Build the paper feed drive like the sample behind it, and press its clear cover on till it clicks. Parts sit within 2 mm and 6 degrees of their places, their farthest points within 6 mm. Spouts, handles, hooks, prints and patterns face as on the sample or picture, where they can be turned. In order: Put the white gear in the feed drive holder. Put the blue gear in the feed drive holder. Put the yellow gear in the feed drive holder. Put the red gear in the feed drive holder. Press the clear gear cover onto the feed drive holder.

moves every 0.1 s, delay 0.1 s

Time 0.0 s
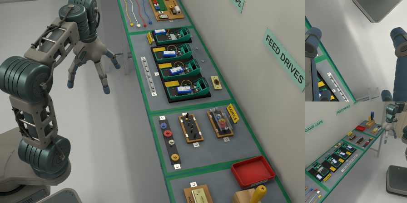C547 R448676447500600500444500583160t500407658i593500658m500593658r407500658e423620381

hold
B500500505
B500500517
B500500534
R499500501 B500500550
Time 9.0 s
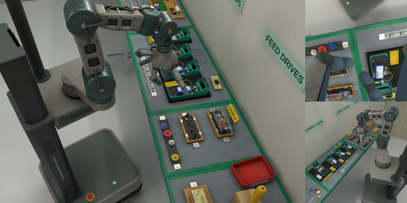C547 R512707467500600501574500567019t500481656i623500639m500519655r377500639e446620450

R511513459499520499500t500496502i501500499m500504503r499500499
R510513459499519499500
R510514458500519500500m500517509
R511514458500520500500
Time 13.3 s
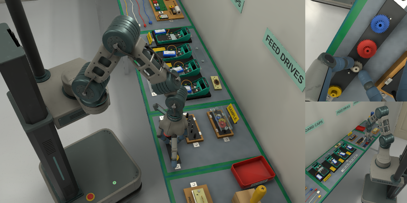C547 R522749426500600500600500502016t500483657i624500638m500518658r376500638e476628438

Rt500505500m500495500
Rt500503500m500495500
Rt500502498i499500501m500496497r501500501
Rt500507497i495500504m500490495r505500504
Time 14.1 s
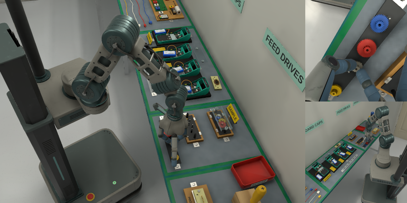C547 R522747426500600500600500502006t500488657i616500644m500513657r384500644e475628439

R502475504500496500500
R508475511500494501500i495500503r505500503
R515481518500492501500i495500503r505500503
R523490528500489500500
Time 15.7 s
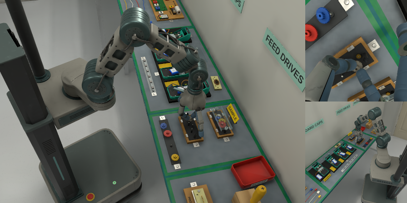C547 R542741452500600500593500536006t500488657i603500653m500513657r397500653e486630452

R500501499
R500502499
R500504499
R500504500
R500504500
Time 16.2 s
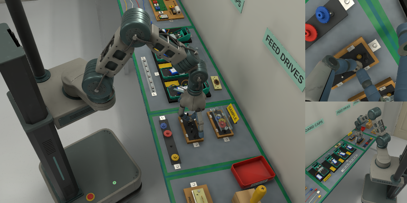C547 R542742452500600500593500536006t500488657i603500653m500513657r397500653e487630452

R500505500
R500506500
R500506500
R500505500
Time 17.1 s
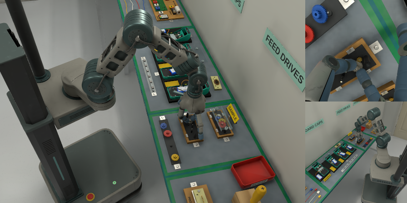C547 R542745452500600500593500536006t500488657i603500653m500513657r397500653e488631452

Rt500499500m500501500
Rt500497500m500503500
Rt500494500i501500499m500505500r499500499
Rt500490500i511500493m500509500r489500493
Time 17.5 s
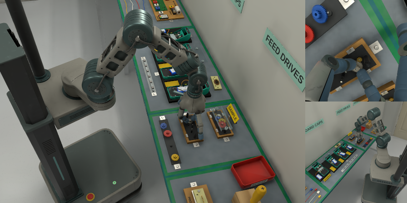C547 R542745452500600500593500536010t500486657i603500653m500515657r397500653e488631452

Rt500493500i516500490m500506500r484500490
Ri516500489r484500489
R500499500i511500492r489500492
R500496500i507500494r493500494
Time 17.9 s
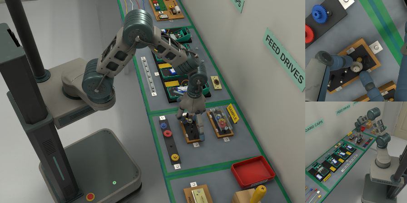C547 R542745452500600500593500536025t500478657i618500643m500522657r382500643e488631452

R499491500
R497484500
R492481499500502500500
R483483497500505500500i501500499r499500499
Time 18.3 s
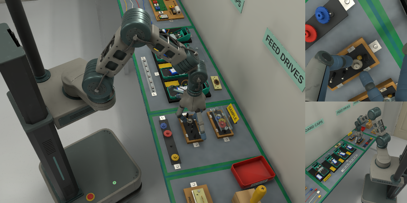C547 R541740452501600500593500536025t500478657i623500639m500522657r377500639e484629452

R473489495501507499500
R463495493501508499500
R457499492501509499500
R457502492500510499500
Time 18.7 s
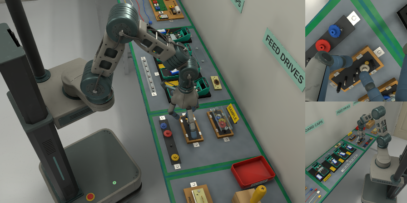C547 R529736449502600500597498526025t500478657i624500638m500522657r376500638e471623450

R461505493500509499500
R471510495500507499500
R482513496501505499500
R492513498
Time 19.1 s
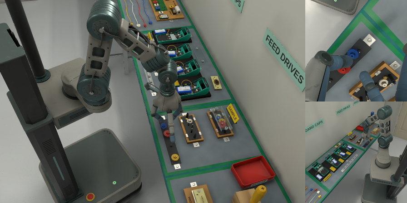C547 R514739447505600500599496514025t500478657i624500638m500522657r376500638e462621448

R498510499
R500505500
hold
hold
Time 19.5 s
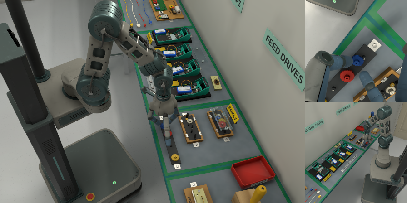C547 R513743446505600501599495513025t500478657i624500638m500522657r376500638e464622448

R500502501
R501505501
R501509501
R501510500
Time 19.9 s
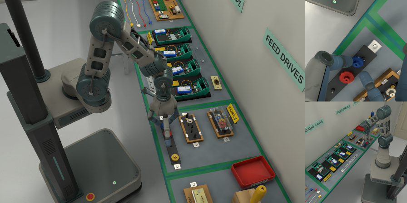C547 R513745447505600501599495513025t500478657i624500638m500522657r376500638e466623448

R500509500
R500506500
R500503501
hold
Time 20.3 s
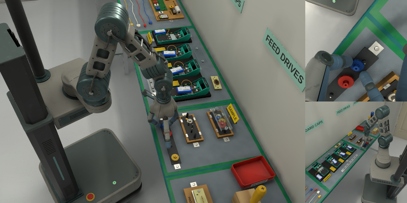C547 R513748447504600501599496513025t500478657i624500638m500522657r376500638e469623448

R500500500
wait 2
Rt500504500m500495500
hold
Rt500504500m500495500
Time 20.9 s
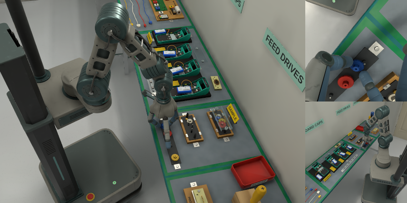C547 R513748447505600501599495513020t500481657i624500638m500519657r376500638e469623448

Rt500504500m500495500
Rt500504500m500495500
Rt500504500m500495500
Rt500504500m500495500
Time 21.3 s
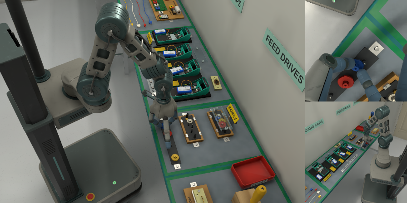C547 R513747447505600501599495513010t500485657i624500638m500514658r376500638e469623448

Rt500505500m500495500
Rt500501499m500497498
Rt500504497i498500502m500493496r502500502
R500499500i494500505m500492495r506500505
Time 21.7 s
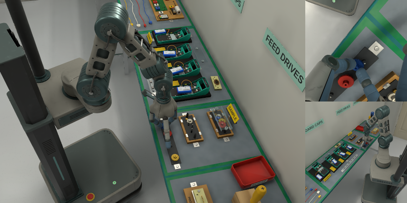C547 R513747447505600501599495513008t500486658i624500638m500513658r376500638e469623448

R500495500t500506498i493500506m500492496r507500506e494500498
R500488500t500504498i493500506m500494497r507500506e489498498
R501481500500499501500t500503499i494500505m500495498r506500505e484496499
R506477501500497501500i496500503r504500503e486496500
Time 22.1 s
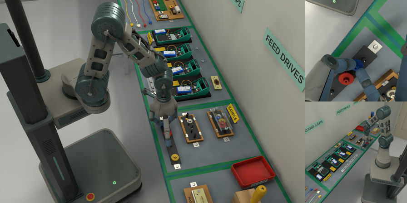C547 R514743447504600501599496514007t500486657i616500645m500512658r384500645e464622447

R513478500499495501500i500500499r500500499
R523484500499493501500i502500498
R534492500500492502500i500500499r501500501
R540498500500491502500i496500503r504500503
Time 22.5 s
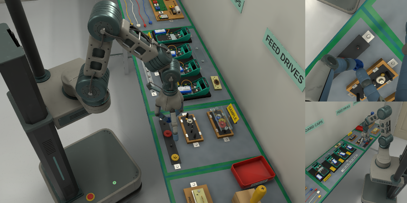C547 R523736447502600501597498523007t500486658i615500645m500512658r385500645e467623448

R542501500499490502500
R538502501499491501500i497500502r501500501
R531505501500494501500t500504498r501500500
R520506499500496500500r501500500
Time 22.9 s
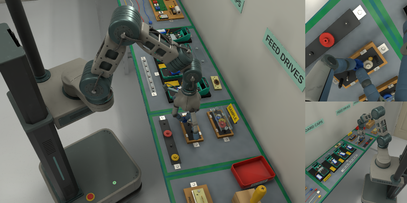C547 R538737447499600500594500535007t500486658i611500648m500512658r388500648e481628449

R510507499r499500499
R503506500r499500500
hold
hold
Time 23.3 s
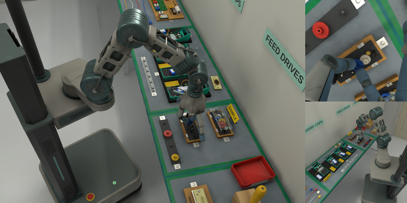C547 R541739447500600500593500536007t500486657i611500648m500512658r387500648e484629450

Rt500503499r498500498
Rr496500496
hold
R500501500
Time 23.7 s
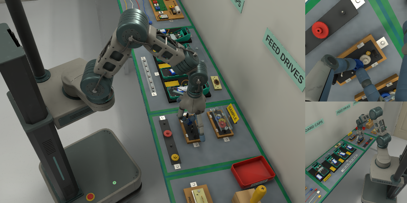C547 R541739447500600500593500536007t500486658i611500648m500512658r384500645e484629450

R500502500
R500503500
R500504500
R500504501
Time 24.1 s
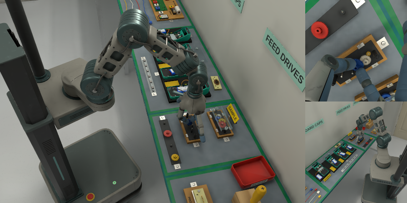C547 R541740447500600500593500536007t500486658i611500648m500512658r383500645e485630449

R499504502
R499505502
R500506501
R500506500
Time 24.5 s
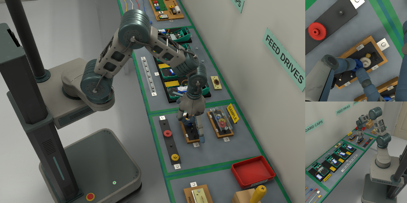C547 R541742447500600500593500536007t500486658i611500648m500512658r383500645e486630450

R500504500
hold
hold
Rt500502499m500496498
Rt500501500m500499500
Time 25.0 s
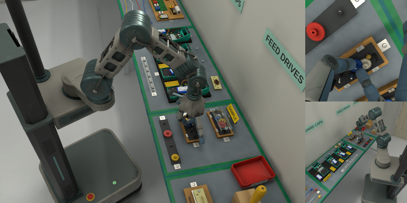C547 R541743447500600500593500536007t500486658i611500648m500512658r383500645e486631450

Rt500498500m500502500
Rt500496500m500504500
Rt500493500i502500499m500508500r499500499
Rt500492500i507500495m500510500r496500497
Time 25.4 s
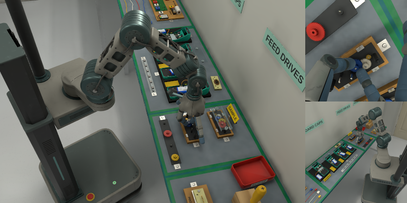C547 R541743447500600500593500536011t500484658i611500648m500514658r383500645e486631450

Rt500495500i509500493m500507500r495500495
Rt500498500i509500493m500503500r495500495
R500499500i507500494r496500496
R500495500
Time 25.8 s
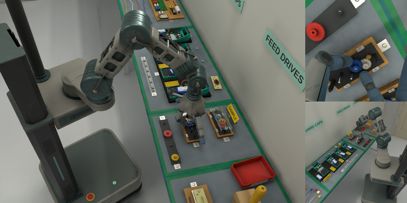C547 R541743447500600500593500536026t500477658i620500641m500522658r378500640e486631450

R499490499i503500498
R498485495r499500499
R495483489
R491487479500499500500
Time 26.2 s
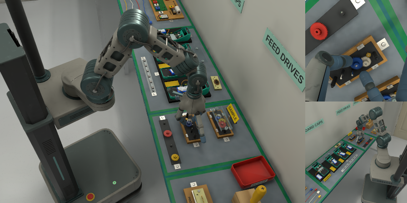C547 R540739446500600500593500536026t500477658i624500638m500522658r377500639e483629449

R487493469500498500500
R483498459500498500500
R481500454500498500500
R480501453500498501500
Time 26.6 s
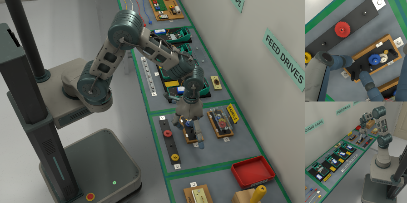C547 R534736432500600500592500538026t500477658i624500638m500522658r376500639e477628442

R481501454500498501500
R483502457499498500500e488503478
R485504464499498500500
R488510474
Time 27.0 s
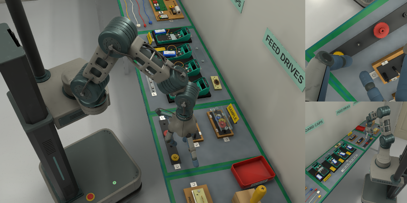C547 R527737413500600500591500541026t500477658i624500638m500522658r376500639e472629433

R494514484500499500500
R497513493
R498509498
hold
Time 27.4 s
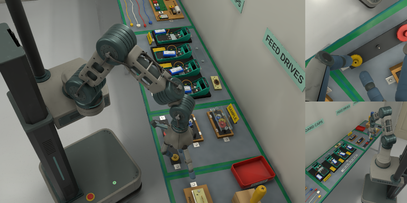C547 R524742407500600500590500543026t500477658i624500638m500522658r376500639e474631429

hold
R501500500
hold
hold
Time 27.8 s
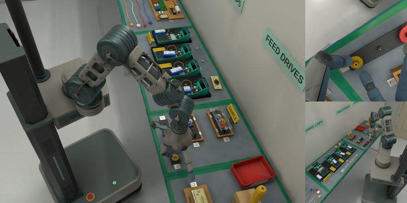C547 R524743407500600500590500543026t500477658i624500638m500522658r376500639e474631429

R500501500
R500503500
R500506500
R500509500
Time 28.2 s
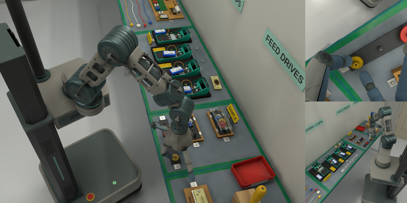C547 R524744407500600500590500543026t500477658i624500638m500522658r376500639e475631429

R500508500
R500506500
R500503500
hold
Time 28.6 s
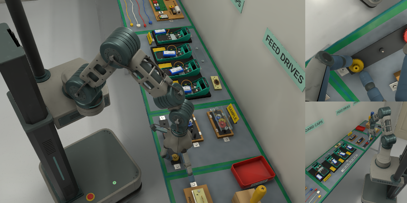C547 R524747407500600500590500543026t500477658i624500638m500522658r376500639e476632429

hold
Rt500503500m500497500
Rt500506500m500494500
hold
Rt500506500m500494500
Rt500506500m500494500
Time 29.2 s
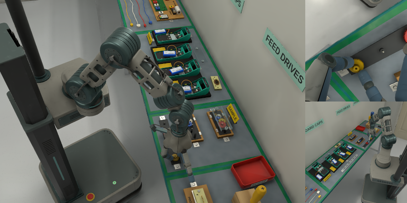C547 R524747407500600500590500543016t500483658i624500638m500517658r376500639e476632429

Rt500506500m500494500
Rt500506499m500494499
Rt500503498m500496498
Rt500505496i498500502m500492495r502500502
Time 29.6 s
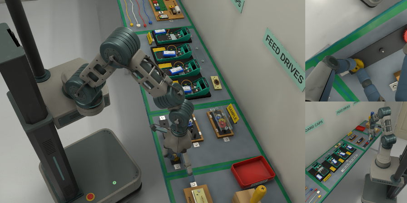C547 R524746407500600500590500543008t500487659i624500638m500514659r376500639e476632429

Rt500506496i494500505m500490494r506500505
Ri493500506r507500506
R500498500i493500506r507500506
R500493501i493500505r507500505
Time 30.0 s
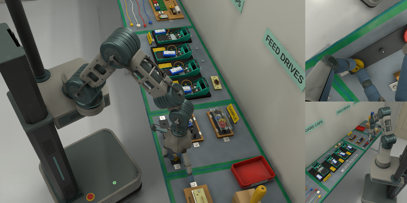C547 R524747407500600500590500543008t500487658i618500643m500514658r382500643e476632429

R501484503i493500505r507500505
R503477506500501500500
R508478514i493500504r506500504
R514485524500501500500
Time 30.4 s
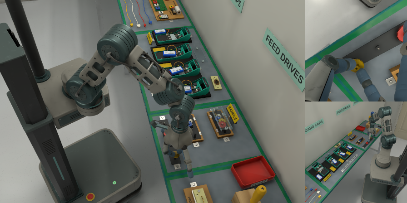C547 R525739409500600500591500542008t500487658i611500648m500514658r389500648e473629432

R520493535500502500500i494500504r505500503
R524498543500503500500i494500503
R526500547500503500500
R526500548500502500500r503500501
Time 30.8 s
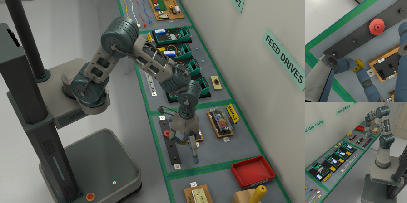C547 R534737424500600500592500539008t500487658i604500653m500514658r394500652e479629440

R523500542500502500500
R519501535r503500501
R514502524501501500500e510505509
R508503514e506505504
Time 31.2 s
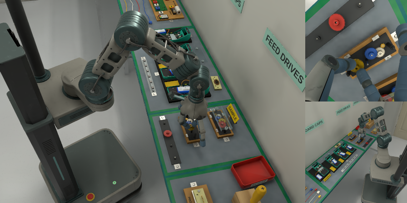C547 R543737441500600499593501537008t500487658i602500653m500514658r397500653e485630448

R503502506e502503501
R501501502
hold
hold
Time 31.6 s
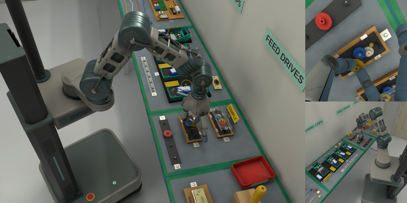C547 R544738443500600500593500536008t500487658i602500653m500514658r398500653e486631448

hold
hold
R500501500
R500502500
R500504500
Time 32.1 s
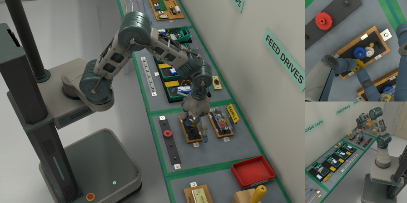C547 R544738443500600500593500536008t500487658i602500653m500514658r398500653e486631448

R500505500
R500504500
R500504500
R500505500
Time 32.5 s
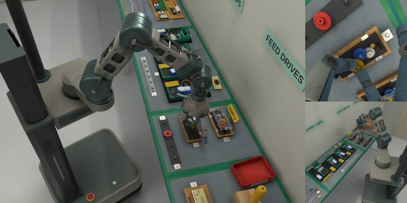C547 R544740443500600500593500536008t500487658i602500653m500514658r398500653e487632448

R500506500
R500505500
R500503500
hold
